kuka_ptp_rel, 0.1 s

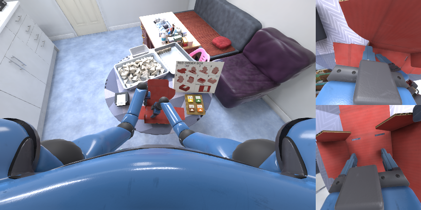R joints -23 15 65 24 -71 -71, 482 48 19, 1 42 -91, 100 -3 0, 74. L joints -13 20 73 -1 -86 11, 574 105 89, 13 -1 -99, -3 -100 0, 0. Torso joints 740. Base. Head 0 62. Camera 90 -1 897, 47 0 -88, 0 -100 0

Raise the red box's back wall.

R: PTP_REL {A1 0.01, A2 0.02, A3 -0.05, A4 0.01, A5 0.01, A6 -0.01}
R: GRIP(74.3)
L: PTP_REL {A1 -0.28, A2 -1.96, A3 2.78, A4 -0.03, A5 -0.84, A6 0.26}
L: GRIP(0.1)
